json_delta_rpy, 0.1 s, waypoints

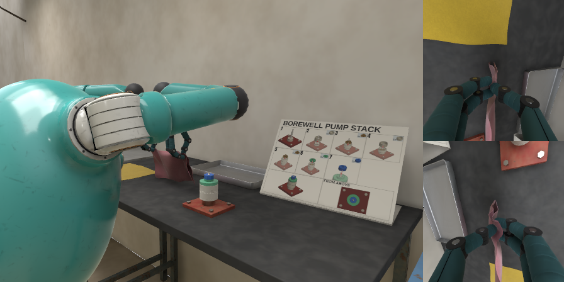R 469 51 140, 33 -1 -94, -94 5 -33, 0, tips 0 -3 141, 12 9 144, -12 7 144. L 476 251 138, 31 -1 -95, 95 -4 31, 0, tips 0 3 143, 12 -10 145, -12 -6 145. Base. Camera -230 -763 356, 71 68 -15, 69 -72 1

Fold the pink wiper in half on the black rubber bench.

{"right": {"position": {"x": -50.5, "y": 3.0, "z": -33.9}, "rotation": {"roll": -0.1, "pitch": 1.4, "yaw": 0.1}, "thumb": {"thumb_x": 0.0, "thumb_y": 20.3, "thumb_z": -13.1}, "index": {"index_x": 0.0, "index_y": -19.5, "index_z": -9.9}, "middle": {"middle_x": 0.0, "middle_y": -20.3, "middle_z": -11.1}}, "left": {"position": {"x": -50.9, "y": 1.9, "z": -32.1}, "rotation": {"roll": 0.0, "pitch": 1.4, "yaw": 0.0}, "thumb": {"thumb_x": 0.0, "thumb_y": -25.4, "thumb_z": -18.4}, "index": {"index_x": 0.0, "index_y": 20.6, "index_z": -9.9}, "middle": {"middle_x": 0.0, "middle_y": 22.4, "middle_z": -12.6}}, "base": {"forward": -0.4, "left": -0.3, "turn_left": 0.0}}
